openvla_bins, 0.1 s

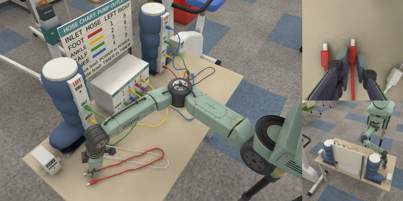R -253 299 911, -26 70 67, -34 -71 62, 13. Base. Camera 913, 2 -65 -76

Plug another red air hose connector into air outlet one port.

131 125 121 128 128 128 13 128 128 128
